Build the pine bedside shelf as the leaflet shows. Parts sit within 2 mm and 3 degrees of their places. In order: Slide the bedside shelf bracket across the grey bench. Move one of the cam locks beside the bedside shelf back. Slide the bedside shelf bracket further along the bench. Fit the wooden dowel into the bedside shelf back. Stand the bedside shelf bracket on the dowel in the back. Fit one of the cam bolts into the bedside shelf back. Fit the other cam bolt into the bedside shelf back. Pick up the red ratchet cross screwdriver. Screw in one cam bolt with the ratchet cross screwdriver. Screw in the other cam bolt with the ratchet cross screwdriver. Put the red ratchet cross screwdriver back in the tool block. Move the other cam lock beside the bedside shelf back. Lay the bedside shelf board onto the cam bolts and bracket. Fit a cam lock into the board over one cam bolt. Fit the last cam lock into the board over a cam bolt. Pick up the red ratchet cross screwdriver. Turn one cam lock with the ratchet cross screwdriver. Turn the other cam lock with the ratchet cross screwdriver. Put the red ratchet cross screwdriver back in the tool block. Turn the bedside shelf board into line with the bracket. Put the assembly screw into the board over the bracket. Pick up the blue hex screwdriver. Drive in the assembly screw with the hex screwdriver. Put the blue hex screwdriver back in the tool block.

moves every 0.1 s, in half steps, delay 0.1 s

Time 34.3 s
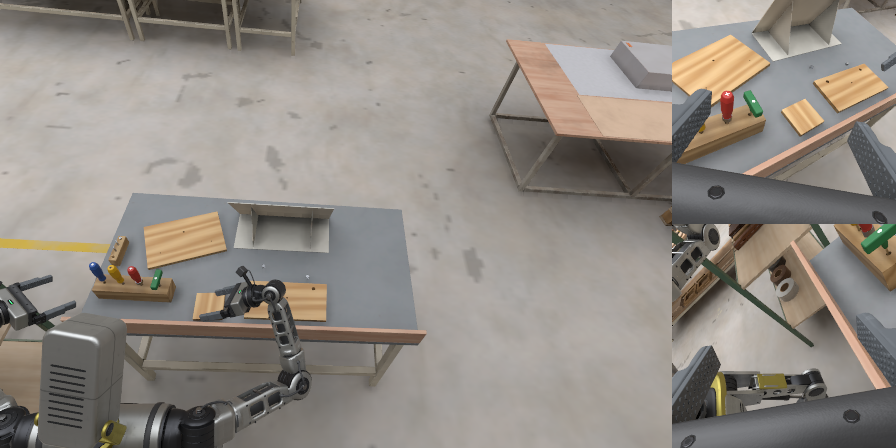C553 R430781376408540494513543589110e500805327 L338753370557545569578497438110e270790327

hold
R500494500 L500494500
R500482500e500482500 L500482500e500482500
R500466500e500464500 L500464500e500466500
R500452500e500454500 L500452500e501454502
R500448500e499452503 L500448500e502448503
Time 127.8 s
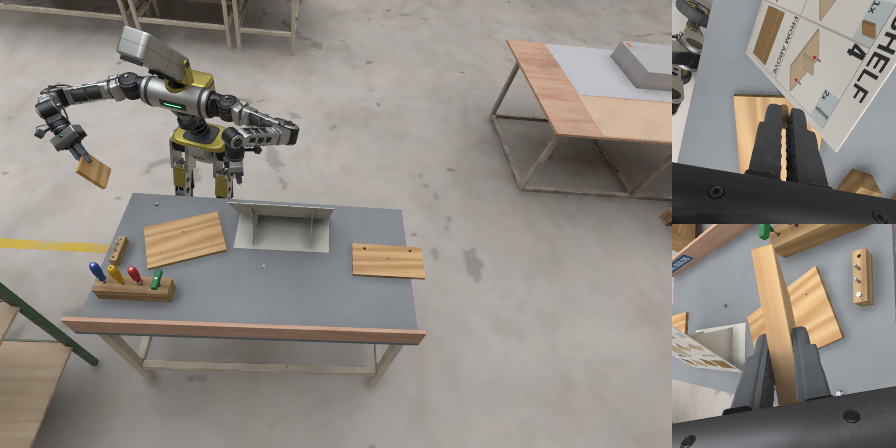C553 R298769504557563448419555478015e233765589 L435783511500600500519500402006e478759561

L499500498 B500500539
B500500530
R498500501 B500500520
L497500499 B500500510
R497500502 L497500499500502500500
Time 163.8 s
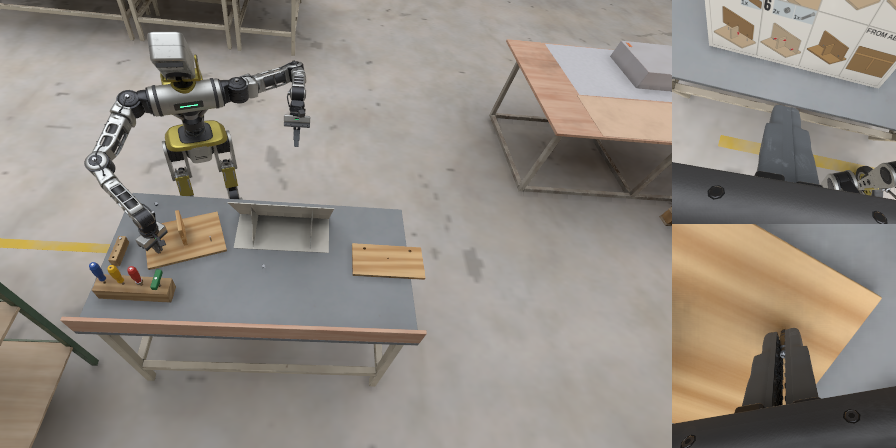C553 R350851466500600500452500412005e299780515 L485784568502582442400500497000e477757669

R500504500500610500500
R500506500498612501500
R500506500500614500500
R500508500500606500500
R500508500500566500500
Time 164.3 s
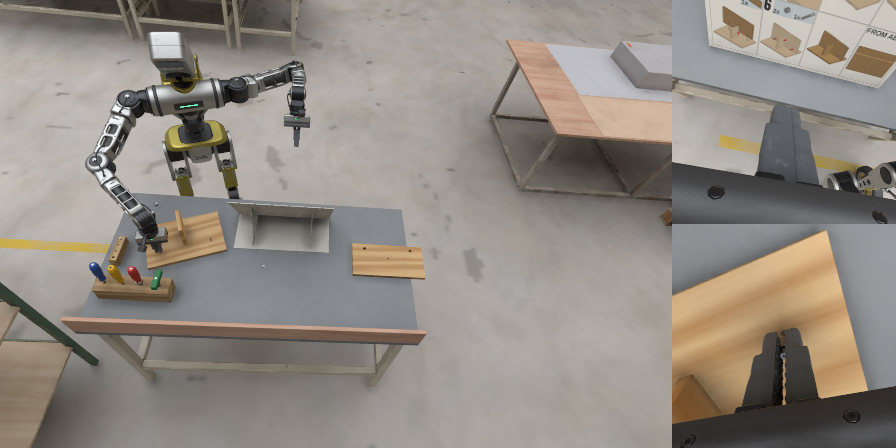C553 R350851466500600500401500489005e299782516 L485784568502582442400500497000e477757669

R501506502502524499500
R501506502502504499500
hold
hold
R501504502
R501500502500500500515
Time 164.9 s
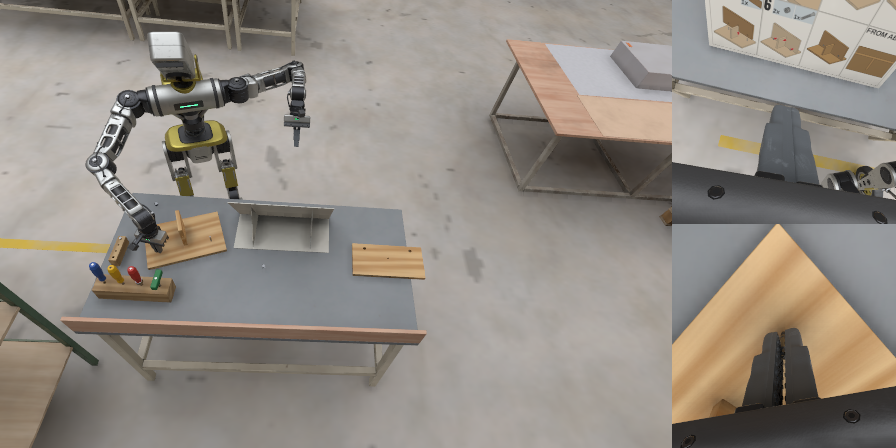C553 R350851466500600500402500518005e299782516 L485784568502582442400500497000e477757669

hold
hold
hold
R500496500
R500478500
R498456501500500500504
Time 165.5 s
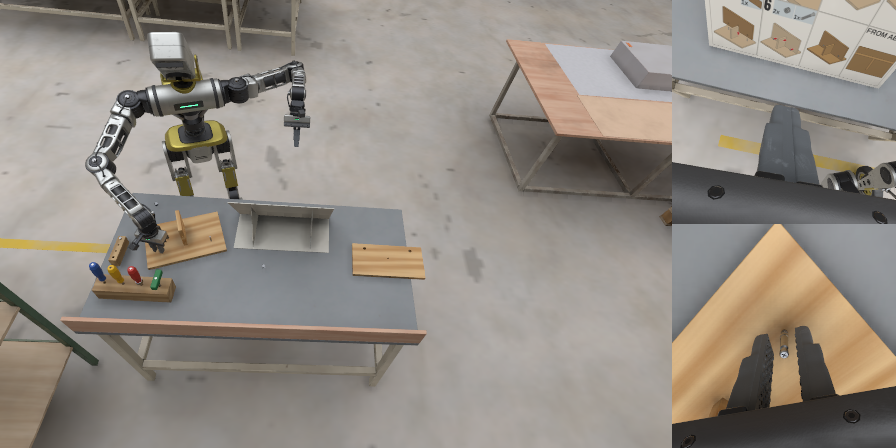C553 R350850466500600500402500518020e299782516 L485784568502582443400500497000e477757669

R493436500501508502500
R485426502501516506509
R479420504501524509500
R473424505501530509512e482462497
R475440506501526506500e483468499
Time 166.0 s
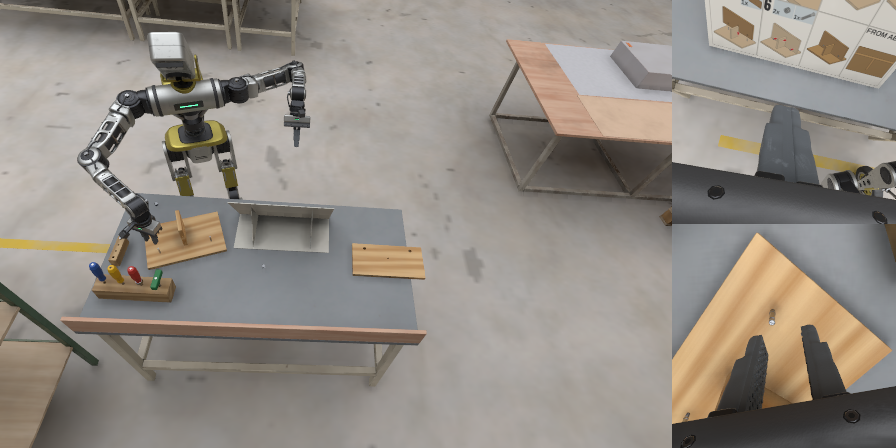C553 R346832467496600500405496532032e295775515 L485784568502582442400500497000e477757669

R478456507500522504505e484478501
R475462509500524504500
R467458511502530503507
R453452515502542503500
R439446519502554503506
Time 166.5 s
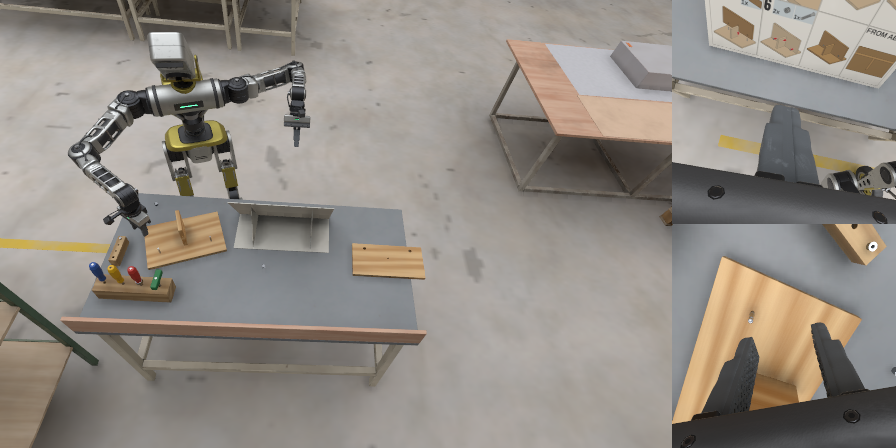C553 R338819469492600503417492555044e290768515 L485784568502582443400500497000e477757669

R427450522502560503500
R420456519501564502500
R415464515499566498500
R411468513498566497500
R408470508495566496500
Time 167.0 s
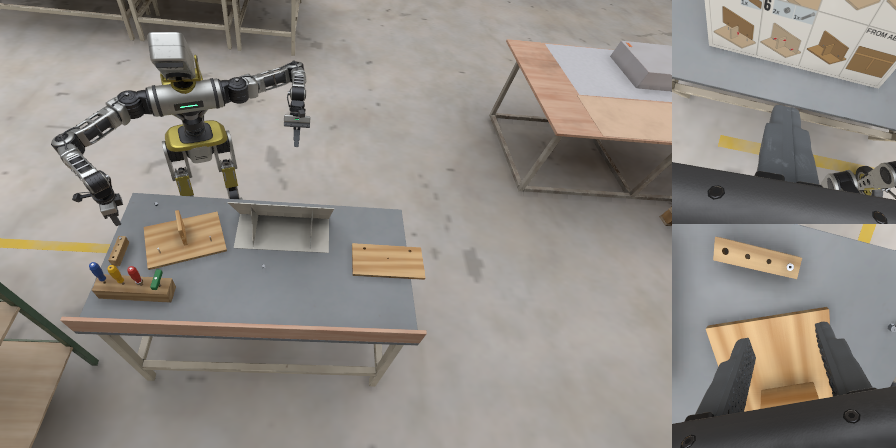C553 R317807474495600507462492592050e274764522 L485784568502582442400500497000e477757669

R407470501493564497503
R412472496492558498500
R422474492493552500500
R439478493494540499500
R456484494496528500500
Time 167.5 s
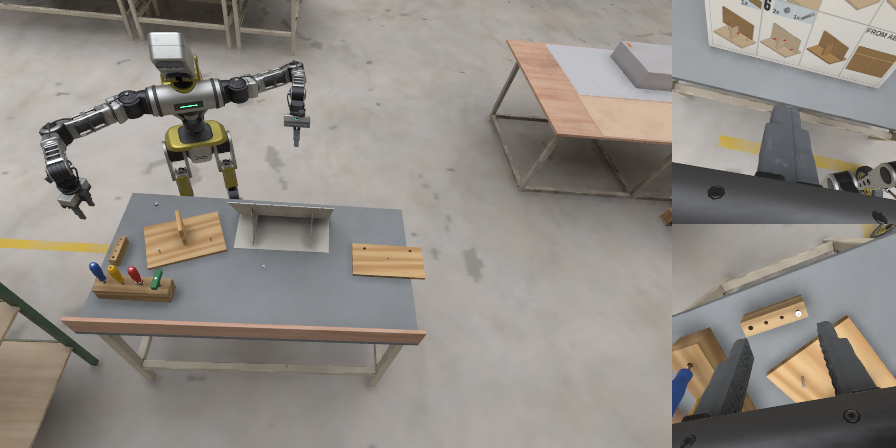C553 R294799473500600502515498599053e260762532 L485784568502582442400500497000e477757669

R477492498497514499500
hold
hold
hold
hold
hold
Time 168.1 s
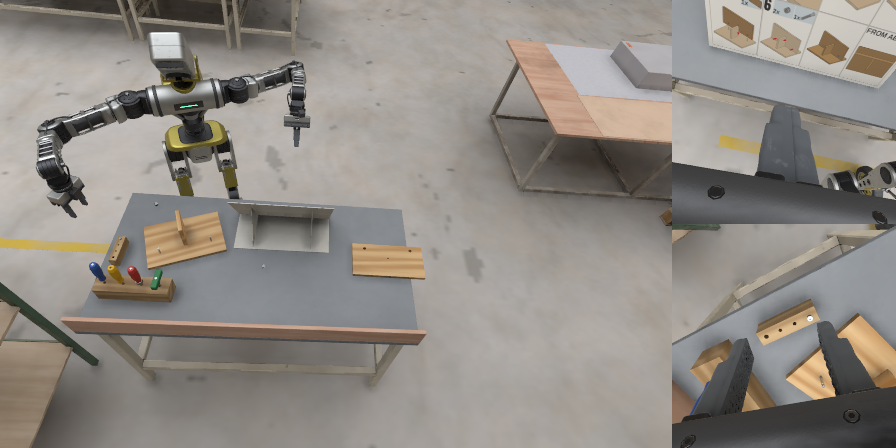C553 R290798472500600500524500597053e258761535 L485784568502582442400500497000e477757669

B500500506
B500500518
B500500531
R503500498 L501500502 B500500543
L501500502 B500500553
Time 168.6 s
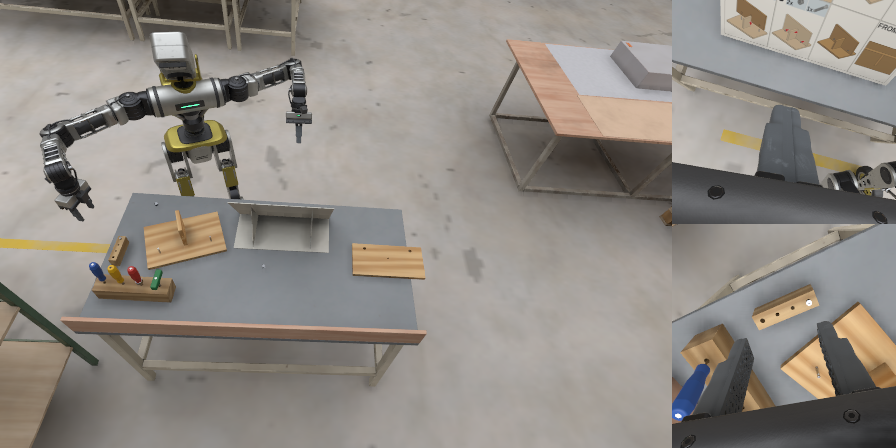C553 R300798468500600500517500598053e262761530 L488784576505582443400500491000e474757674

L501500502 B500500562
L501500502 B500500569
R503498501 B500500574
B500500576
B500500576
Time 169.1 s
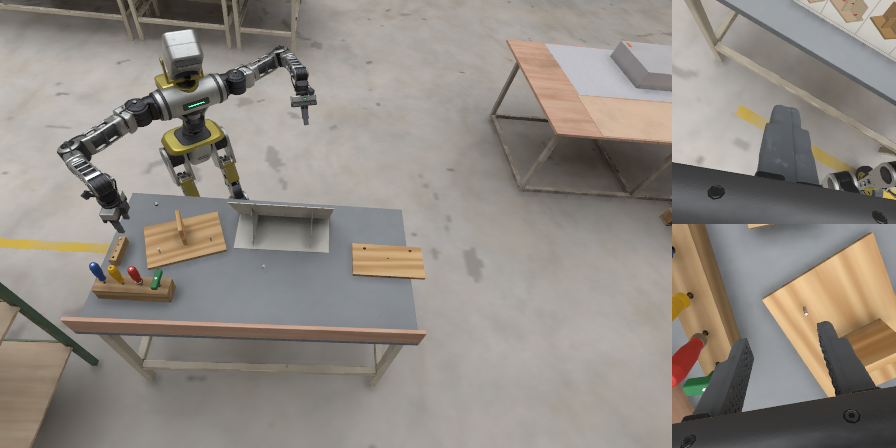C553 R340798458500600500492500600053e286761509 L494784610519582446406500466000e457757700

B500500575
B500500571
B500500565
B500500556
R497500499 B500500547
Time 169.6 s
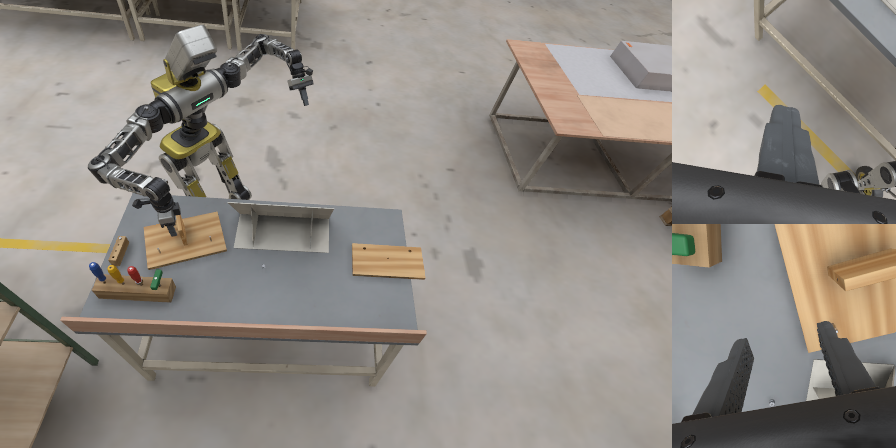C553 R383797459500600500466500594053e319761493 L492784646533582453418500443000e431757724

B500500536
B500500524
R497502499 L501500497 B500500510
hold
hold
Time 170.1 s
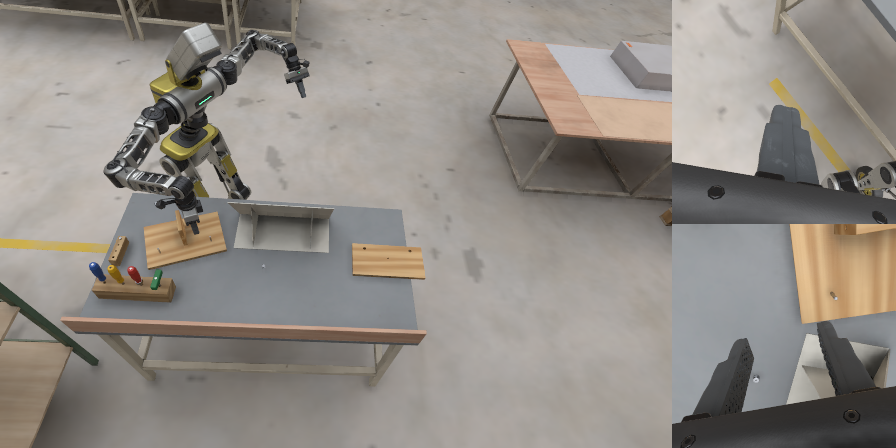C553 R397798462500600500457500590053e333761489 L489784658537582456424500435000e418757732

R500500500
hold
hold
R485502491501504494500
R467506481501508490500
R446508470502510485500
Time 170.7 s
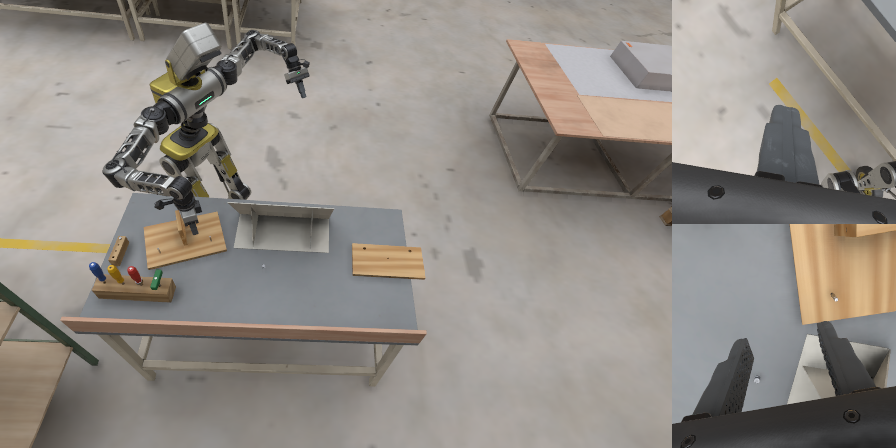C553 R396798461502600501458500591053e331761490 L489784658537582456424500435000e419757731

R434506458502514480500
R424502441500516481500
R418498429499518484500
R418494421501518490500
R418494417500520496500
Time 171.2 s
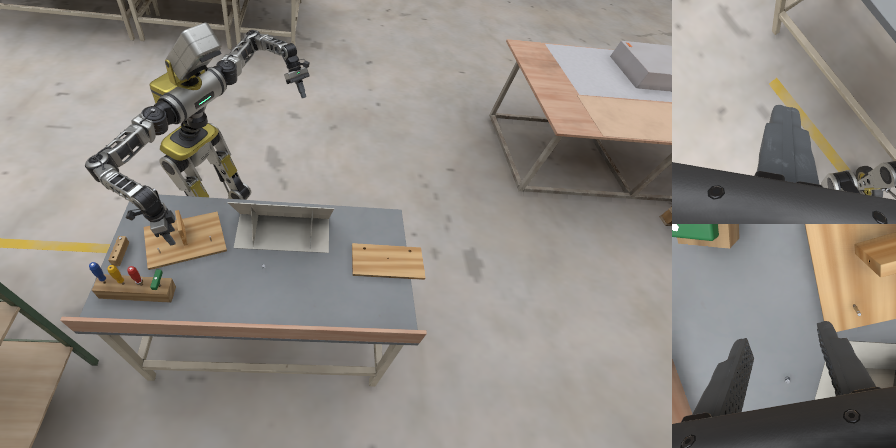C553 R378799447518598500471505596053e315760494 L489784658537582456424500435000e419757731

R419500416499520503500
R419508419500522512500
R426520433502524518500
R433530450504522521500
R449532468505518523500
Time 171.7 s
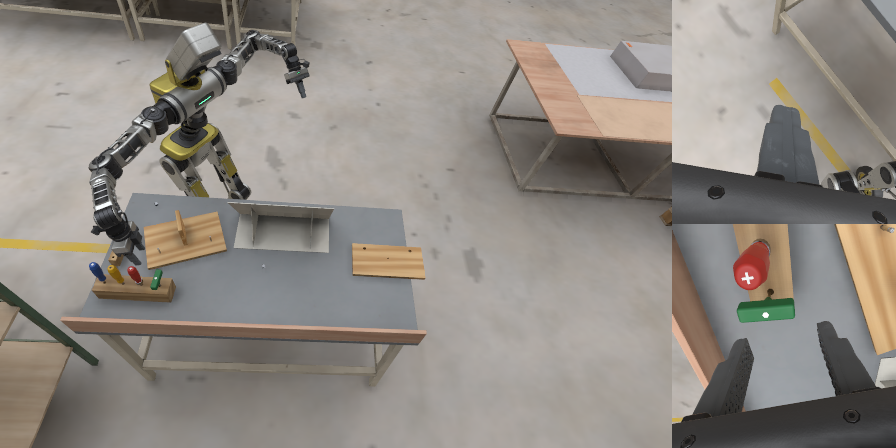C553 R356800426513599498491503600053e321760492 L489784658537582456424500435000e419757731

R466528483503514520500
R482516494500508512500
R494506499
hold
R502500499501500502500
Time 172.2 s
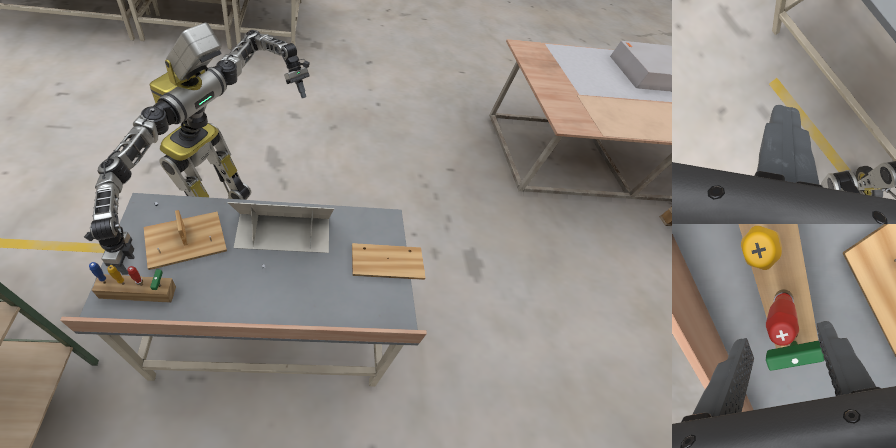C553 R348806421501600500501500600053e328761490 L489784658537582456424500435000e419757731

R500500500
hold
R500502500
R502516499
R503532498501500502500
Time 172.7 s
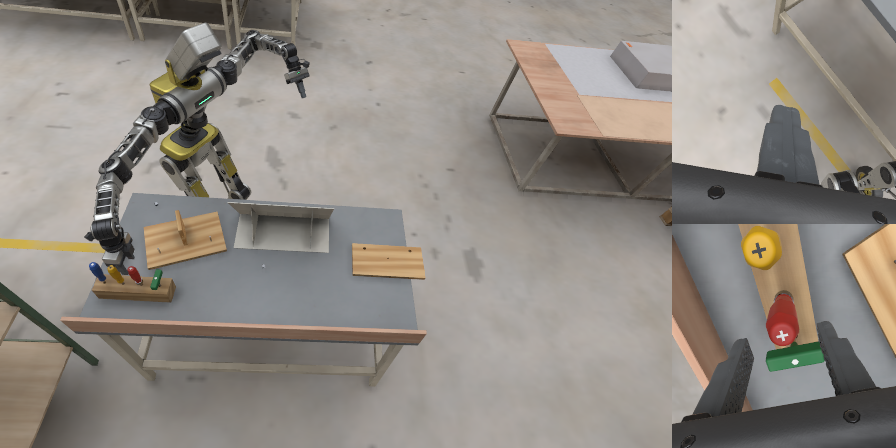C553 R348806421500600500501500600053e329761490 L489784658537582456424500435000e419757731

R503542498
R503546498501500502500
R502548499
R500548500
R498542501
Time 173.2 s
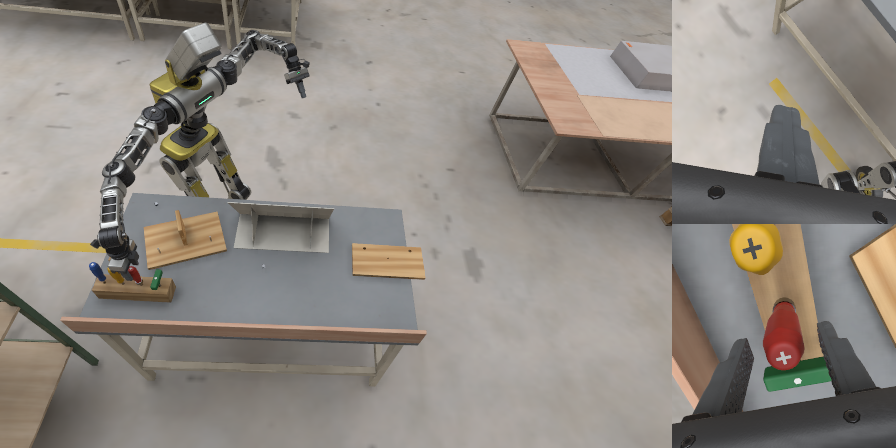C553 R349817421498600501501499600053e331764490 L489784658537582456424500435000e419757731

R498534501
R500518500
R500506500
hold
R500500500500500500460
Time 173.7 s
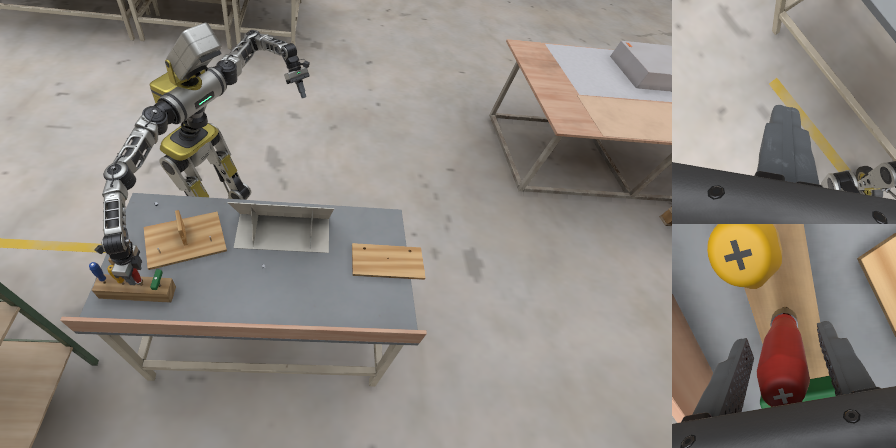C553 R349824421499600501501499600053e331767490 L489784658537582456424500435000e419757731

R500500500500500500460
R500500500500500500460
R500500500500500500473
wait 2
R500480500
R500458500
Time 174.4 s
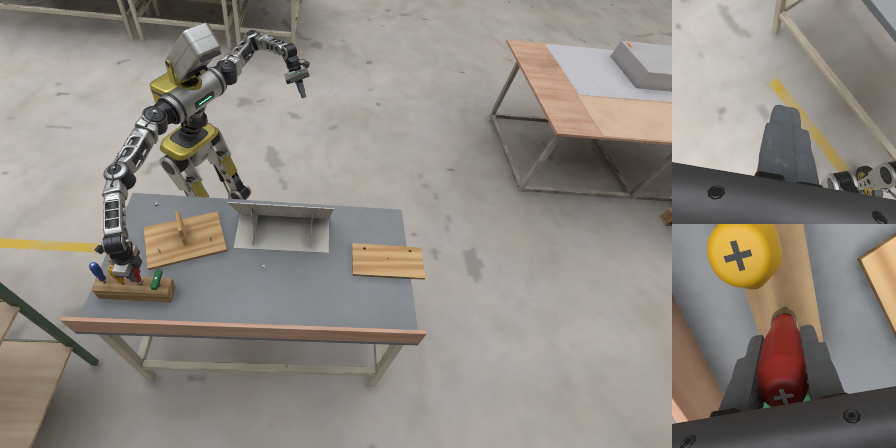C553 R349824421499600501501499600027e331767490 L489784658537582456424500435000e419757731

R500440500
R500434500
R500440500
R500452500
R501456502498498497500
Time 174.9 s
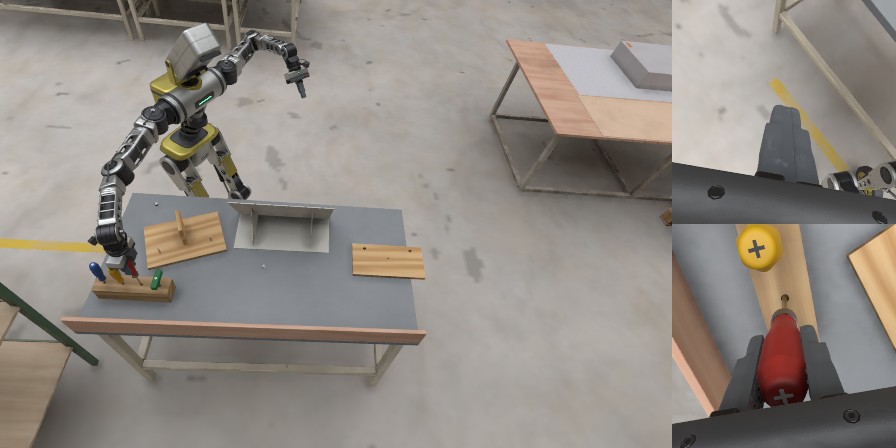C553 R349810421499600501501499600027e331762490 L489784658537582456424500435000e419757731

R502456503495496492500
R500452507489490479500
R503448512484484467500
R504438518479478454500
R509428522474474448500
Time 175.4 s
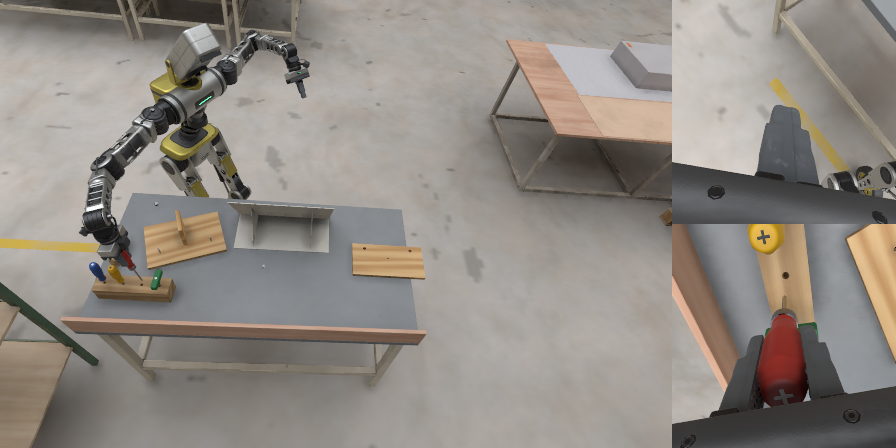C553 R349797422513599494494507600027e320759492 L489784658537582456424500435000e419757731

R509424522472476444500e406490549
R513426520473478441500e424496547
R515430517474482439500e436504545
R518434514474486436500e445512544
R521440511476492435500e454524540 Le501502502
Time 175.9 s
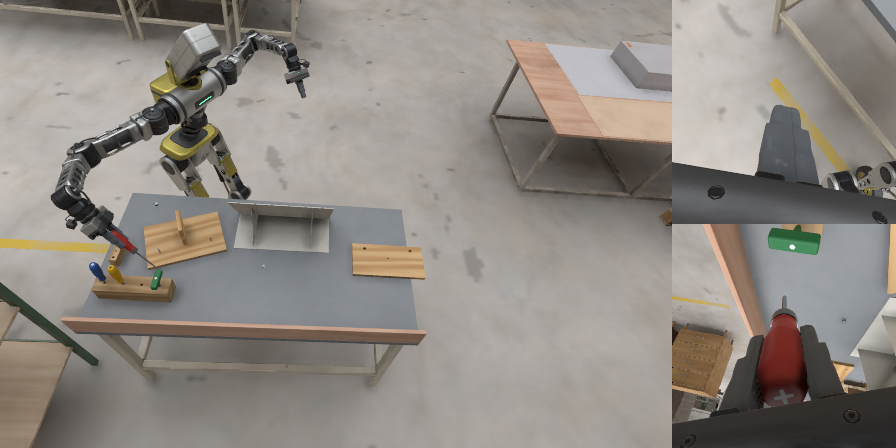C553 R352778428563575480486537592027e297758505 L489784658537582456424500435000e419757731

R521444508479498435500e465530534
R525448506483504435500e470540535
R526454505488512435500e475550532
R529460501496520437500
R529470498505526440500
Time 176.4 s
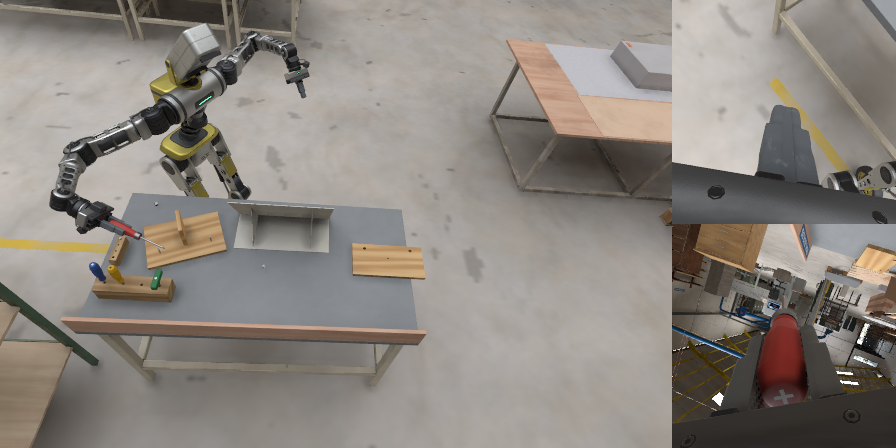C553 R358763430593522470515553583027e287767515 L489784658537582456424500435000e419758731

R533482496515532448500
R532490494522536456500
R526498496526532470500
R520504495526526481500
R517508494523522488500
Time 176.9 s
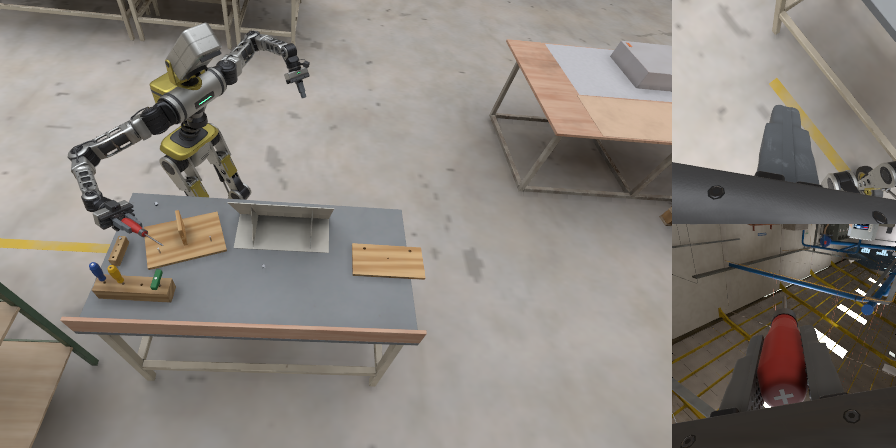C553 R367759429582489444557525578027e283776521 L489784658537582456424500435000e419758731

R517510497524520492500
R518512498527520495500
R522516501531520497500
R523520502533520501500e510412486
R523524502535518507500e520418483 Le498496501
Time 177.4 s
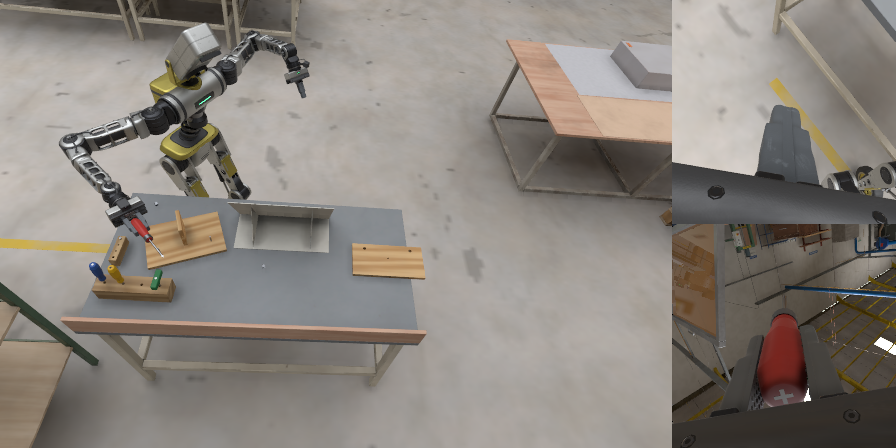C553 R371763429568501427573502568027e282760520 L489784658537582456424500435000e419757731

R522528505537516510500e526424481
R523530507537514510500e532430480
R522532510538512512500
R525534513540512515500
R525536517542510519500
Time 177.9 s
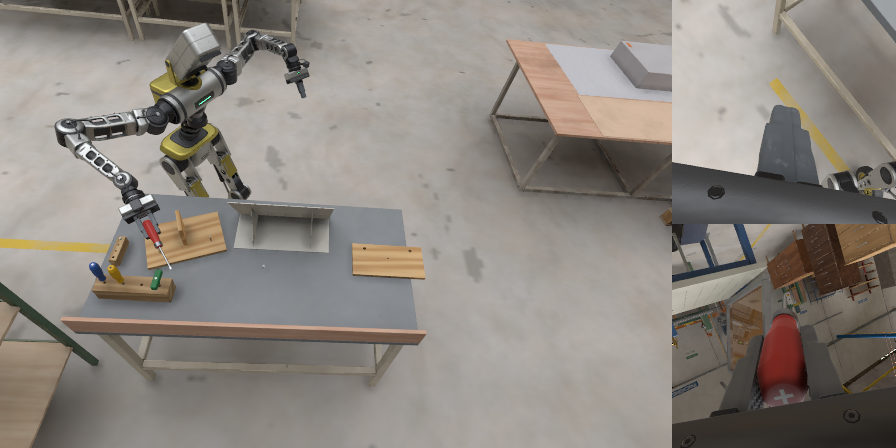C553 R378770430555532423583488555027e290740515 L489784658537582456424500435000e419757731

R528542523547508523500e553450476
R530544529549504526500
R530550538551500529500
R529552543552498531500
R528552553551494532500e559522454
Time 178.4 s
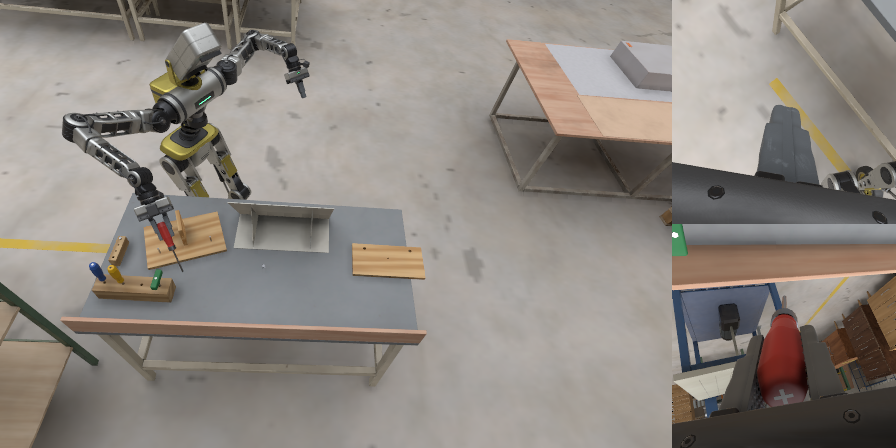C553 R385782437538573443589488543027e304730507 L489784658537582456424500435000e419757731

R526554561549490533500e567504463
R524554570546488533500e574490471
R523554575543486532500e573488478
R520550574537486529500
R514540560528488523500
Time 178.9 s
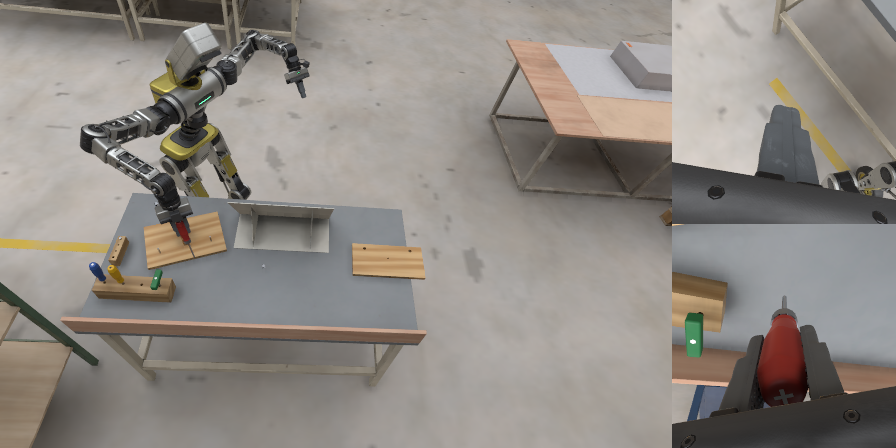C553 R391797454513598484588496548027e322731498 L489784658537582456424500435000e419757731

R509526541519492516500
R504512521
hold
R499498498500500500500
hold
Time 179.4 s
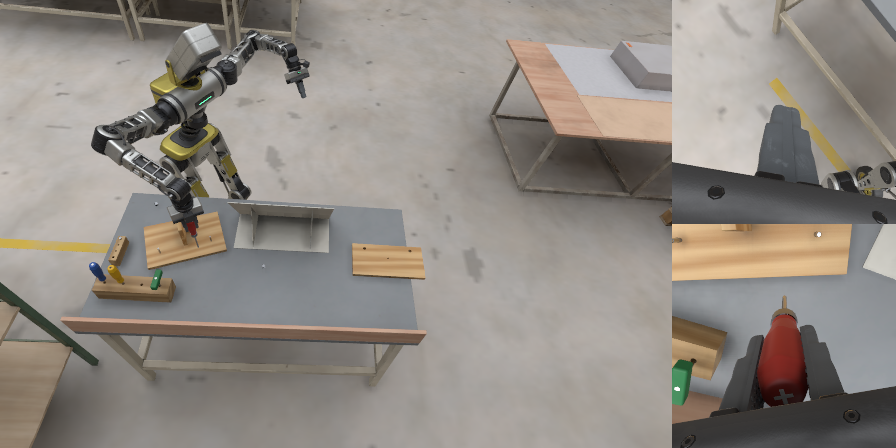C553 R393803464500600500585500553027e331729496 L489784658537582456424500435000e419757731

hold
R500500500
R503500501 L500500500 B500500498
R506500501 L501500497 B500500496
R507500500 L502500492500502500500 B500500493
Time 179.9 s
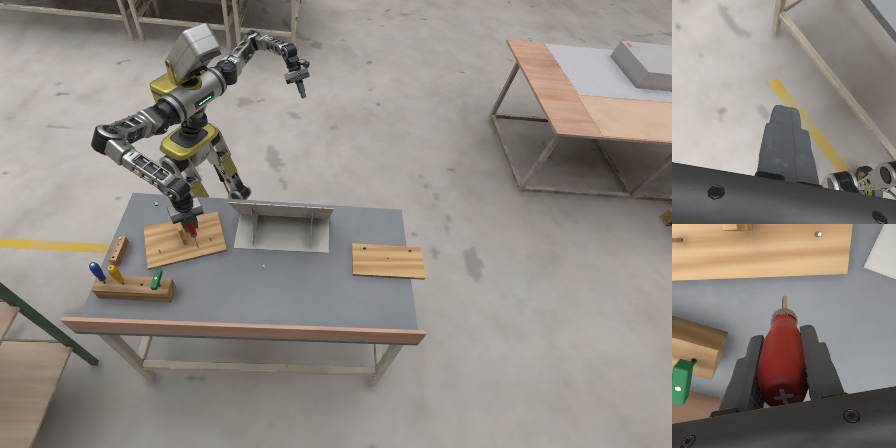C553 R393803464500600500585500552027e332729496 L489784657537582456424500435000e419757731

R508500502500498500500 L504500491 B500500491
R513500502 L504500491500502500500 B500500489
R518498503500496500500 L502500492500502500500 B500500487
R525498506500496500500 L502500492500502500500 B500500485
R528500506500494500500 L502500492500502500500 B500500483
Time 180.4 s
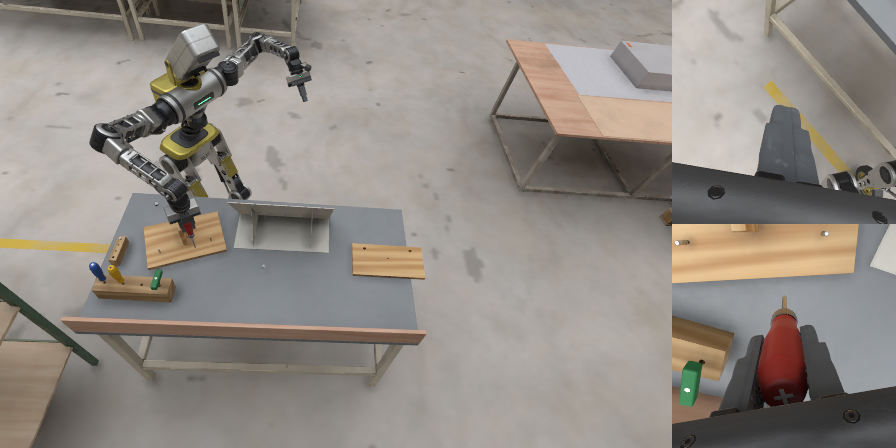C553 R390803463500600500586500551027e330729497 L491784650535582454420500440000e426757728

R530500507500494500500 L502500492 B500500481
R535498507500494500500 L502500492500502500500 B500500479
R538500507500494500500 L500500493 B500500478
R540500508500492500500 L501500494 B500500478
R546498509499490498500 L500500496 B500500478
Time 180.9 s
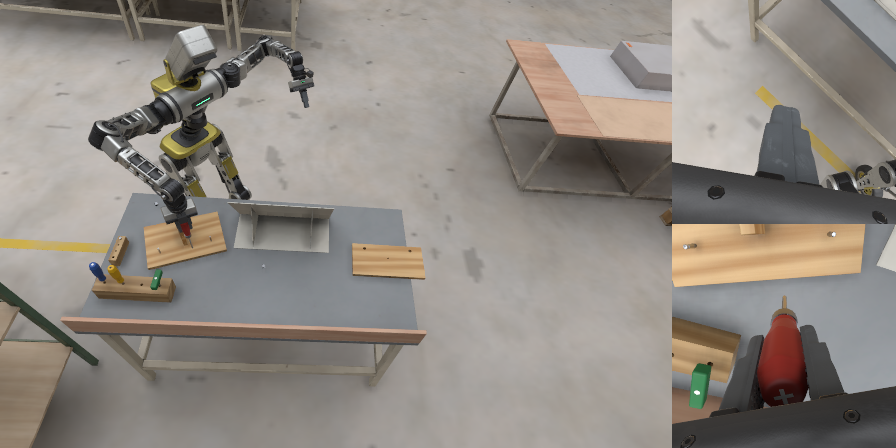C553 R387803462499600500587501549027e329727499 L493784637530582451415500447000e436757722

R549498510499490498500 L501500497 B500500477
R547500508500492500500 L501500497500502500500 B500500476
R547500508502492499500 B500500476
R549500510500492500500 B500500477
R549500510500490500500 B500500478
